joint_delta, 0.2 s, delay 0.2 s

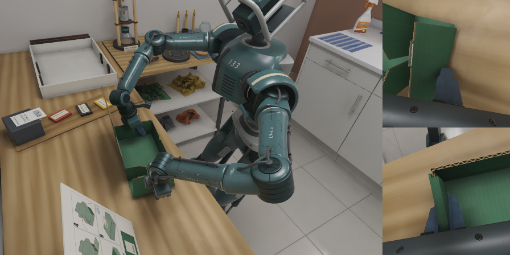R joints 90 9 -116 71 116 -81 43, 435 -51 842, -37 -8 -92, -20 98 0, 9. L joints 94 70 -116 111 98 -53 45, 406 273 857, 7 -34 -94, -18 92 -35, 0. Torso joints 390. Base. Camera 453 849 1614, -19 -75 -64, -98 19 7

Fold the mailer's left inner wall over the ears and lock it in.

R470477497441523464462499 L596344490525429317723500 T498 B500500500
